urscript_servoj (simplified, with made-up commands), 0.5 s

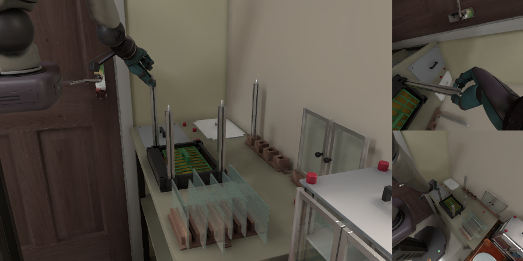R joints 42 37 52 140 -36 -22 -73, 422 138 268, 64 0 -76, -1 100 -1, 14, tips 15 33 124, 23 62 125, 7 61 125, -10 43 56, -22 42 51. Torso joints 839. Base. Camera 245 -941 506, 27 90 -35, 96 -29 -1
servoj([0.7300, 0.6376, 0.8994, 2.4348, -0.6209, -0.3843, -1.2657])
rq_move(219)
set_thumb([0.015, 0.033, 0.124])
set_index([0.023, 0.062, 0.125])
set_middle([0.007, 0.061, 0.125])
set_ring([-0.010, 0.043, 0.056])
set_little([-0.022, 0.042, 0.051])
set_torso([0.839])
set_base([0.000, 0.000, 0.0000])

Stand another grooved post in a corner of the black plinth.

servoj([0.7320, 0.7112, 0.8672, 2.4150, -0.6971, -0.3811, -1.3045])
rq_move(255)
set_thumb([0.015, 0.051, 0.118])
set_index([0.022, 0.053, 0.122])
set_middle([0.006, 0.051, 0.120])
